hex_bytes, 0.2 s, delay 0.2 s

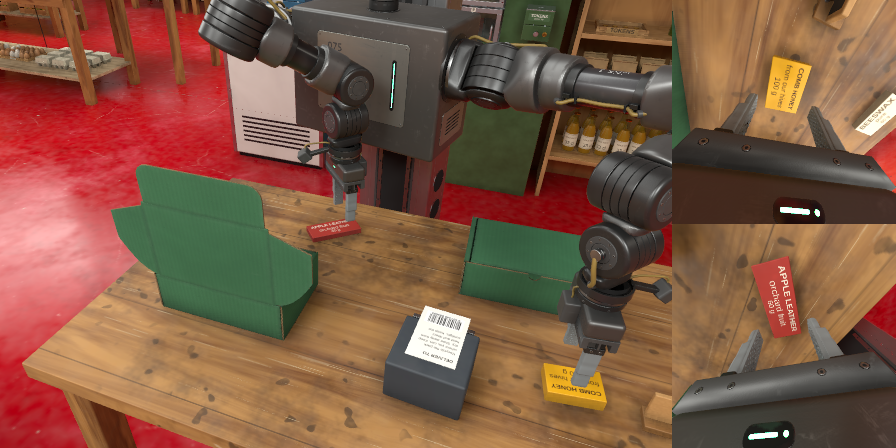R 23 604 963, 0 100 0, -35 0 94, 64. L 365 591 524, 0 100 0, -23 0 -97, 71. Base. Camera 665, 0 56 83, 100 -1 0

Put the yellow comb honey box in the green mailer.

7FB8038F08008008007A18048029668017FC7DF683800800800
